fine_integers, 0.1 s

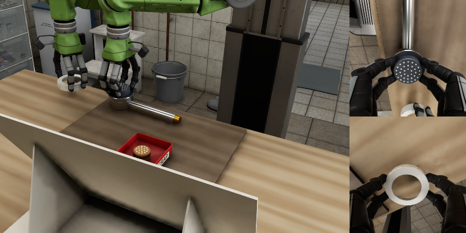R 457 -410 917, 0 0 -100, -42 -91 0, 68, tips 19 -44 147, 18 40 146, -18 40 147, -18 -44 146. L 433 -245 927, 0 0 -100, 100 0 0, 42, tips 19 29 146, 18 -28 146, -18 -28 146, -18 29 146. Base. Camera 1170 334 1383, -76 -41 -51, -50 87 4
45684,-41048,91655,-30650,6751,-41,6791,1880,-4373,14691,1842,4018,14645,-1842,4030,14652,-1842,-4367,14644,43313,-24529,92745,-22205,-22212,-3,4185,1857,2940,14607,1842,-2845,14593,-1842,-2840,14588,-1842,2894,14595,0,0,0

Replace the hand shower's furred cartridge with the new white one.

45510,-39703,95435,-30702,6491,-9,5294,1856,-3270,14606,1842,2138,14345,-1842,2172,14355,-1842,-1998,14255,43335,-24386,94426,-22248,-22163,-2,6564,1857,4266,14607,1842,-4322,14594,-1842,-4262,14588,-1842,4416,14595,3,-2,0
